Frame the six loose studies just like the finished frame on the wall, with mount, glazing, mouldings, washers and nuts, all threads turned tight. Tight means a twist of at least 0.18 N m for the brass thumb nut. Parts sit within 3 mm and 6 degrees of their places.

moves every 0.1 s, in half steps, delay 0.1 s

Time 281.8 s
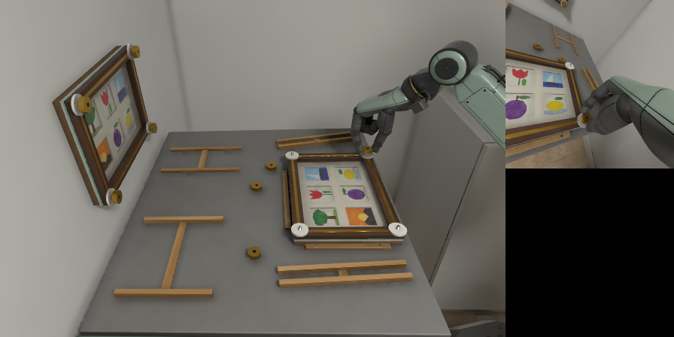C535 R566614436498600502426497567001t507542649i533570651m508554584r487550575e649600369

Rt513508497i493493496
Rt513510497i495492496
Rt512511497i496491497
hold
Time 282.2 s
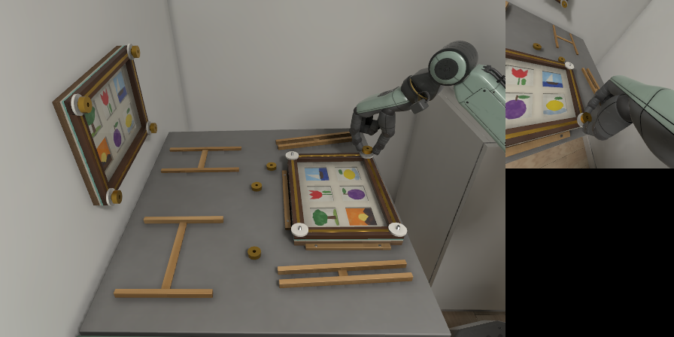C535 R566614436498600502426497567008t515537649i524574650m508554584r487550575e649600368

Rt504499500i498501500
Rt502496500i499504500
Rt501496500i500504500
Rt496498500i504502500
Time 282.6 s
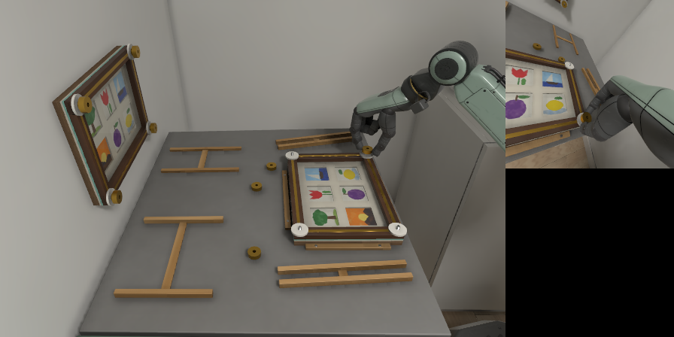C535 R566614436498600502426497567012t519534649i521577650m508554584r487550575e649600368

Rt489502500i511499500
Rt485506500i514494500
Rt487508500i512492500
Rt495509499i505492499
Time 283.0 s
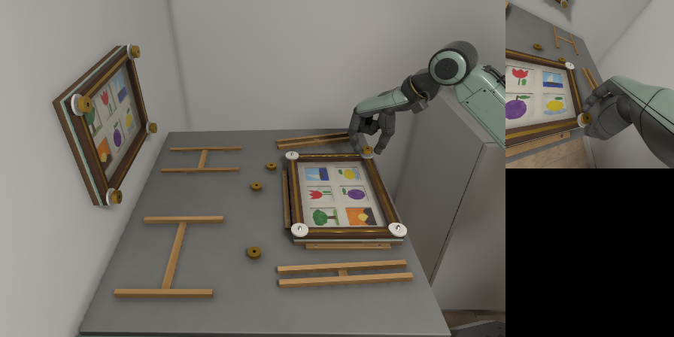C535 R565614436498600502426497567009t506536649i535575650m508554584r487550575e649600368

Rt504510499i498491498
Rt509512498i494489497
Rt510507500i494492498
Rt510506500
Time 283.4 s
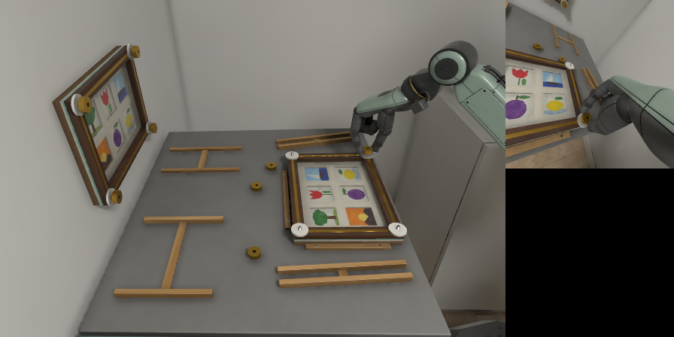C535 R565614436498600502426497567000t505544648i536568650m508554584r487550575e649600368

Rt510506499i495493497
R500502500t510507498i494493497
Rt511507498i494493497
Rt511508497i494492496
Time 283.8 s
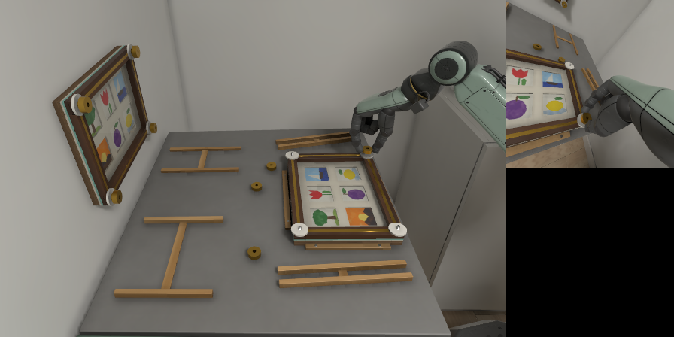C535 R565614436498600502426497567003t509540649i531571650m508554584r487550575e649600368

Rt511509497i494491496
Rt511510497i495491497
Ri496490497
Rt504500500i497501500
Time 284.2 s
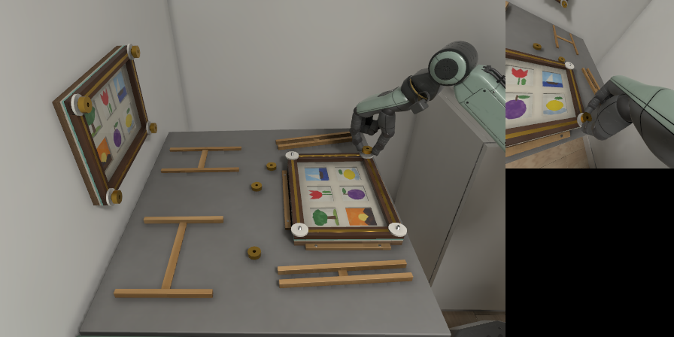C535 R566615436498600502426497567008t517537649i523574650m508554584r487550575e649600368

Rt502497500i499503500
Rt501495500i500505500
Rt498497500i502504500
Rt491500499i508501500
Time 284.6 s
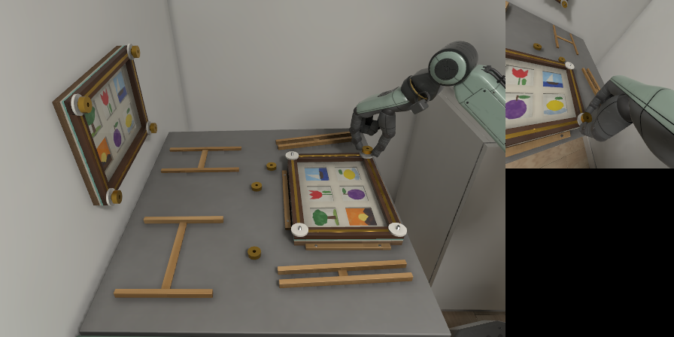C535 R565615436498600502426497567014t519533649i521578650m508554584r487550575e649600368

Rt486505499i513496500
Rt486508500i514492500
Rt492508500i508492499
Rt500509500i500491499
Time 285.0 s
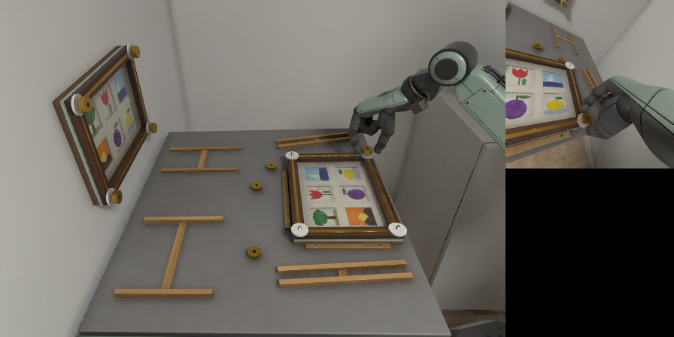C535 R565615436498600502426497567009t505537649i535575650m508554584r487550575e649600368

Rt507511499i495489498
Rt509511499i494489497
Rt509506500i495493498
Rt510505499
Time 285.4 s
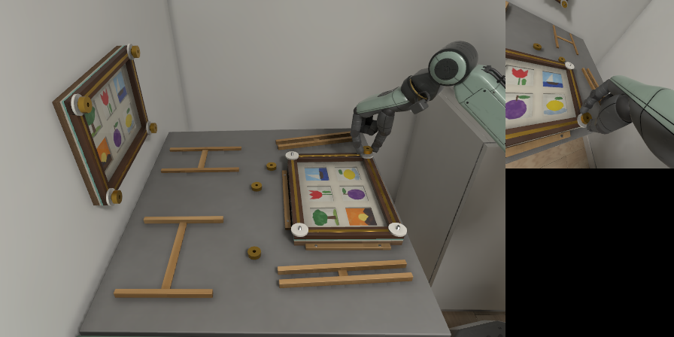C535 R565614436498600502426497567000t505544649i535568650m508554584r487550575e649600368

Rt511505499i495494497
Rt511506498i494494496
Rt512507497i494493496
Rt512508497i494492497
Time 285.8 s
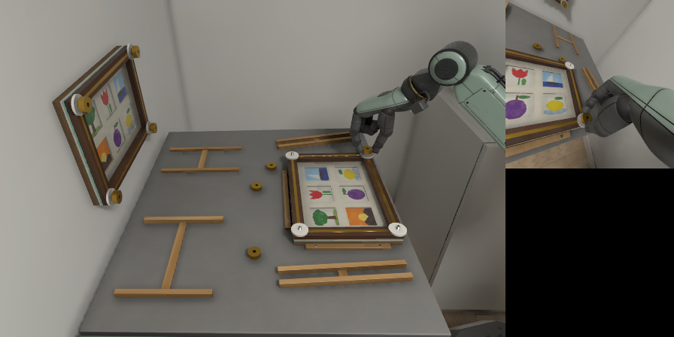C535 R565615436498600502426497567004t509540649i530572650m508554584r487550575e649600368

Rt512509497i494491497
Rt511511497i495491497
hold
Rt503499500i498502500
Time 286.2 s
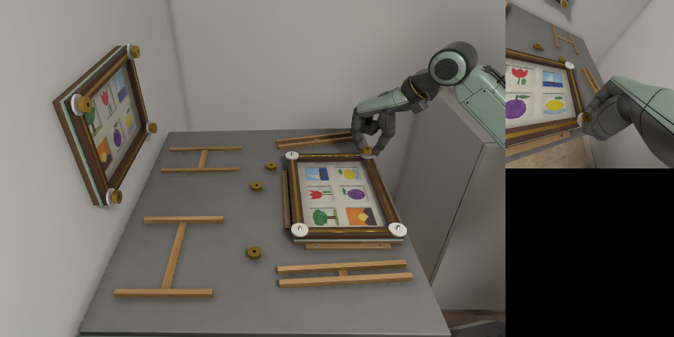C535 R566615436498600502426497567009t517536649i522574650m508554584r487550575e649600368

Rt502496500i500505500
Rt501496500i501505500
Rt495499500i506502500
Rt488503500i511498500
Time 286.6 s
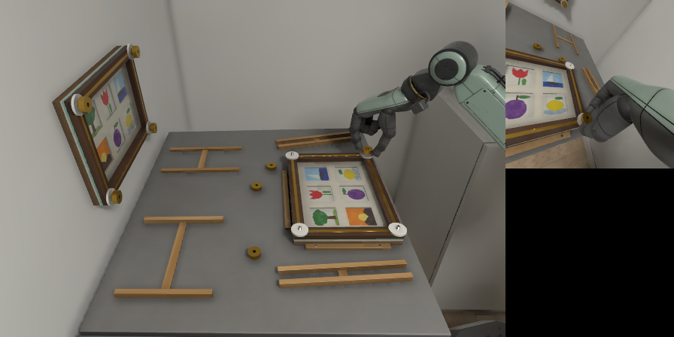C535 R565615436498600502426497567015t519532649i522579650m508554584r487550575e649600368

Rt485507500i514493500
Rt489509499i511492499
Rt497509499i504492499
Rt505510499i497490498
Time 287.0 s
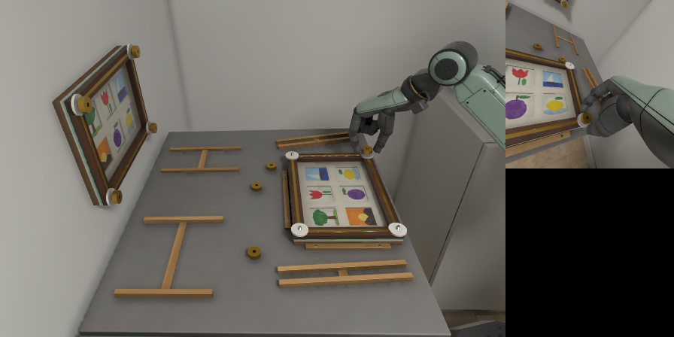C535 R565615436498600502426497567006t504538649i537573650m508554584r487550575e649600368

Rt509511499i493489497
Rt510507500i494492498
hold
Rt510507499i495493497
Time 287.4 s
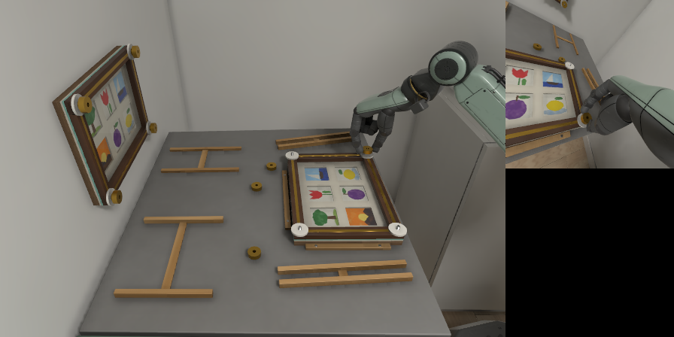C535 R565614436498600502426497567000t505543649i535569650m508554584r487550575e649600368

Rt511507498i494493497
Rt513507498i494493497
Rt513508497i494492496
Rt512509497i494491496
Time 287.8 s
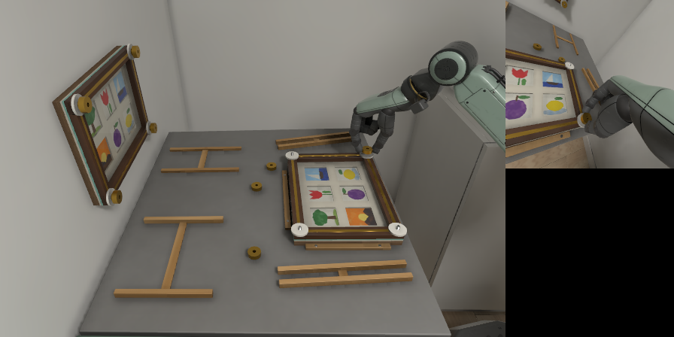C535 R565614436498600502426497567005t511539649i529573651m508554584r487550575e649600368

Rt511510497i495490497
Rt509511497i497489497
Rt503499500i498501500
Rt501497500i499504500
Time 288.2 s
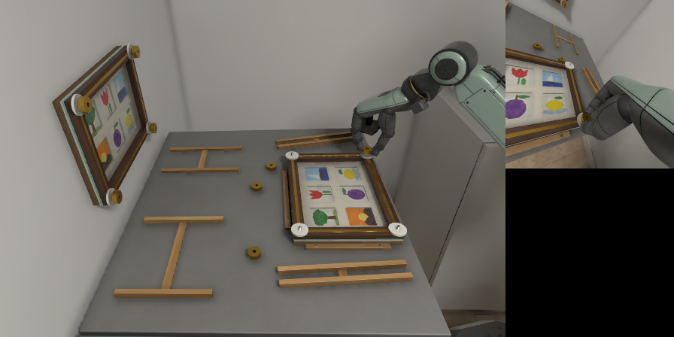C535 R566615436498600502426497567009t519537649i522575650m508554584r487550575e649600368

Rt500496500i500505500
Rt497497500i503503500
Rt490500500i509499500
Rt485505500i513495500
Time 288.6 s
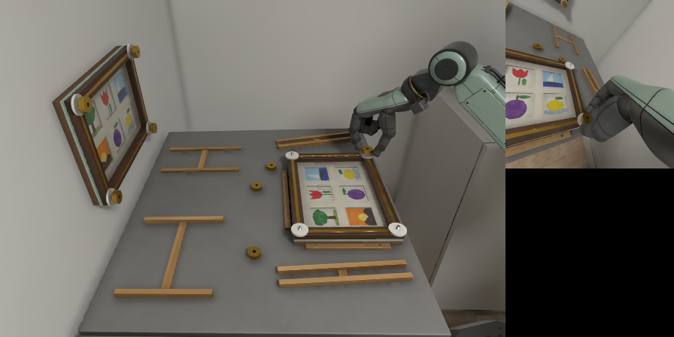C535 R565615436498600502426497567015t519533649i522579650m508554584r487550575e649600368

Rt486509499i513492499
Rt494509499i507492499
Rt502510499i499491498
Rt508511499i494489498
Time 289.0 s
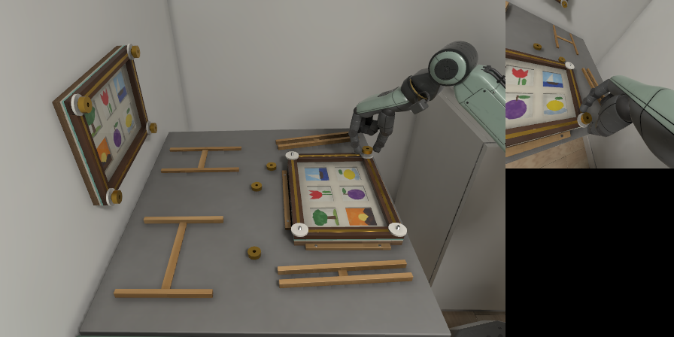C535 R565615436498600502426497567003t503540649i538571650m508554584r487550575e649600368

Rt509510499i494490497
Rt509506500i495493498
Rt510505499
Rt511505499i495494497
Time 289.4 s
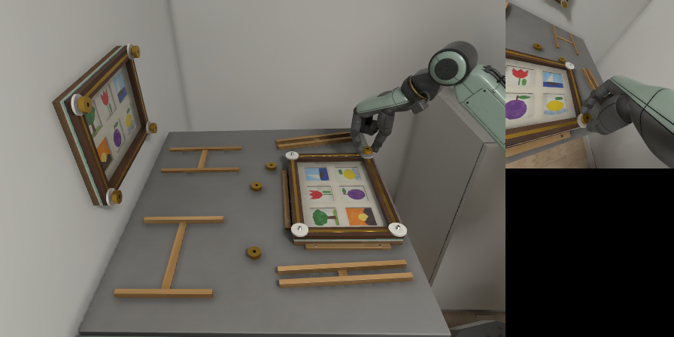C535 R565614436498600502426497567000t506544649i534568650m508554584r487550575e649600368

Rt511506498i494494497
Rt512507498i494493497
Rt512508497i494492496
Rt512510497i495491497
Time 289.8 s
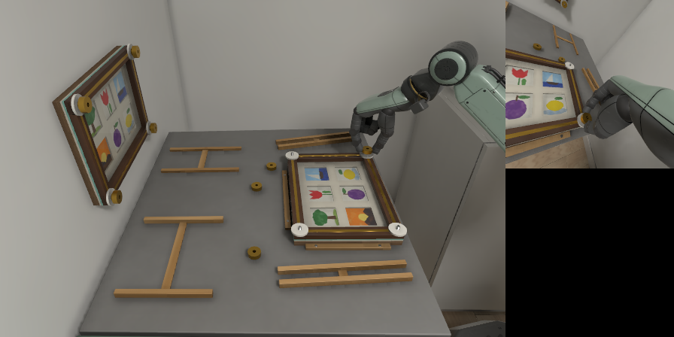C535 R565614436498600502426497567006t512539649i528572650m508554584r487550575e649600368

Ri496490497
Rt509512497i498490497
Rt503498500i498503500
Rt501496500i499505500
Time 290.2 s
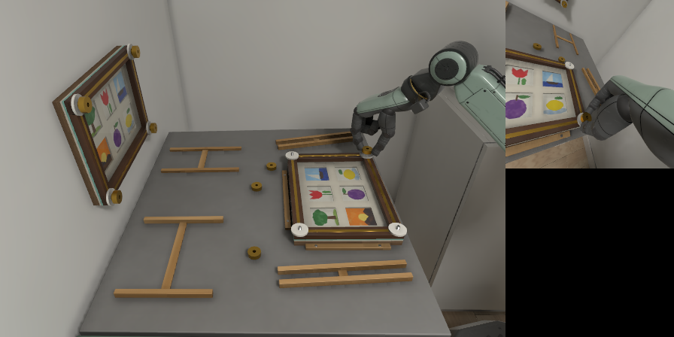C535 R566615436498600502426497567009t518537649i522574650m508554584r487550575e649600368

Rt499496500i501505500
Rt493499500i507502500
Rt487504500i513497500
Rt485508500i514493500
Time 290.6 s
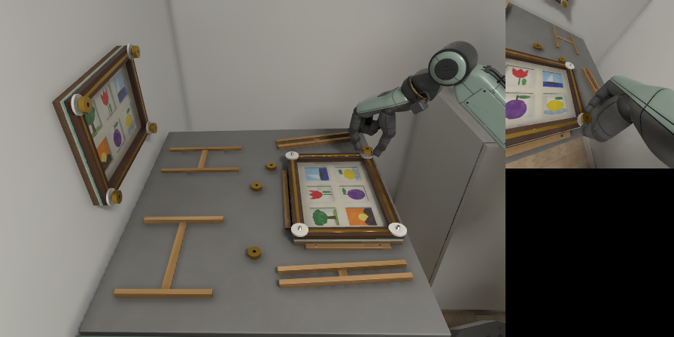C535 R565615436498600502426497567015t517532649i524579650m508554584r487550575e649600368

Rt490509499i509492499
Rt499509499i502491499
Rt507510499i496490498
Rt509511499i493489497
